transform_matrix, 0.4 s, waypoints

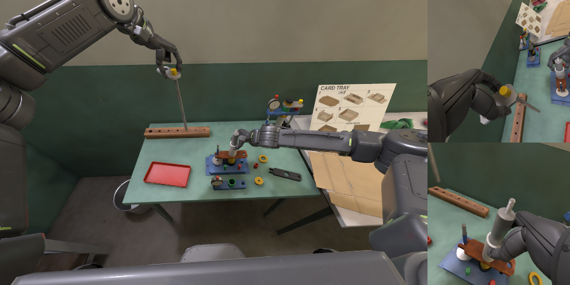R 535 -121 184, 2 42 -91, 100 -1 1, 30, tips 13 16 104, 20 59 105, 5 58 105, -8 35 48, -18 35 43. L 625 112 470, -1 0 -100, -70 72 0, 35, tips 14 -14 104, 21 -61 105, 6 -62 105, -8 -36 47, -18 -35 43. Base. Head -3 50. Camera 133 -4 688, 64 -3 -77, -5 -100 0
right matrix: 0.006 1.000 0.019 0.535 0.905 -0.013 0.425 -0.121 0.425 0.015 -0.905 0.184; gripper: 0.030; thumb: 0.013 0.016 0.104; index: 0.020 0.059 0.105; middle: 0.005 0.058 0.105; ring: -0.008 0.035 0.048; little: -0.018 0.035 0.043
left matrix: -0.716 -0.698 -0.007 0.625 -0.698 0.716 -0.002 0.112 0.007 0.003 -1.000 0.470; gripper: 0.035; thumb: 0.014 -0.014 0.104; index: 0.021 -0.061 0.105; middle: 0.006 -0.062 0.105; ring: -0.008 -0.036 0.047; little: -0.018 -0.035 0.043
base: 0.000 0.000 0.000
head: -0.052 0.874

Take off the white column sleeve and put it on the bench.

right matrix: 0.001 1.000 0.029 0.537 0.905 -0.014 0.425 -0.120 0.425 0.026 -0.905 0.246; gripper: 0.015; thumb: 0.016 0.038 0.098; index: 0.019 0.047 0.102; middle: 0.005 0.048 0.101; ring: -0.008 0.036 0.047
left matrix: -0.716 -0.698 -0.007 0.623 -0.698 0.716 -0.002 0.111 0.007 0.003 -1.000 0.472; gripper: 0.020; thumb: 0.018 -0.052 0.089; index: 0.018 -0.042 0.100; middle: 0.004 -0.043 0.098; ring: -0.008 -0.035 0.048; little: -0.018 -0.034 0.044
head: -0.051 0.874
